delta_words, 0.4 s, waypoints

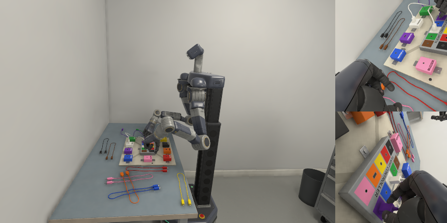R -148 627 1351, -50 86 -8, 9 -4 -100, 4, tips 15 34 124, 15 61 125, 7 45 62, -10 43 55, -22 42 50. L -60 521 969, 7 99 12, 88 0 -48, 13, tips 15 -27 125, 15 -66 125, 7 -44 74, -10 -40 66, -21 -39 60. Base. Camera 1485, 1 27 96, 100 -5 0

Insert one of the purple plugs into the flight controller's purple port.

R right 1 up 1 tipaway 0 close 4t500499500i501501500m500500500r500499501l500500500 L right 0 close 1t500500500i500499500m500500499r500500500l501500499 B499501500
